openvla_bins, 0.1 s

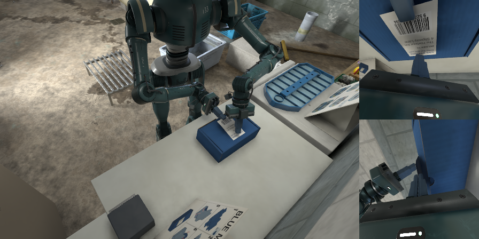R 203 -8 937, 56 71 -43, -11 58 81, 0. L 257 48 878, 5 90 43, 98 -12 14, 0. Base. Camera 802, 4 -64 -77

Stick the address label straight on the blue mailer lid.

128 128 128 128 128 128 0 128 130 130 128 128 128 0 128 128 128
